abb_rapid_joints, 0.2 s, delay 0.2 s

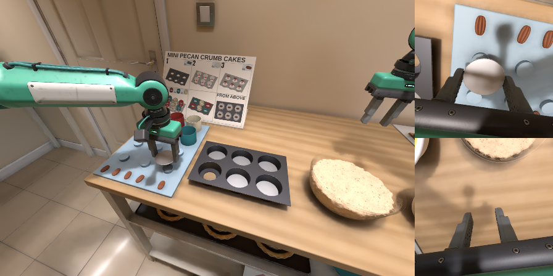R joints 133 70 -112 96 -74 106 -135, 520 -483 1013, 0 0 -100, 32 95 0, 36. L joints 118 35 -108 112 111 -81 54, 507 120 902, 0 1 -100, 32 95 1, 63. Torso joints 451. Base. Head -1 38. Camera 141 -3 1255, 79 -2 -62, -2 -100 0
T_ROB_R: MoveAbsJ [132.9,69.6,-112.2,96.0,-74.1,106.5,-135.4], vmax, fine, tool0;
T_ROB_R: g_MoveTo 35.8;
T_ROB_L: MoveAbsJ [118.0,34.7,-107.9,112.2,110.5,-81.1,53.6], vmax, fine, tool0;
T_ROB_L: g_MoveTo 63.3;
Set_torso [451.4];
Set_base [0.0,0.0,0.0];
Set_head [-1.2,37.9];

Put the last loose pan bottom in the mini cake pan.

T_ROB_R: MoveAbsJ [132.9,69.6,-112.2,96.0,-74.0,106.5,-135.4], vmax, fine, tool0;
T_ROB_L: MoveAbsJ [117.5,21.9,-105.1,109.8,112.8,-78.3,63.5], vmax, fine, tool0;
T_ROB_L: g_MoveTo 59.4;
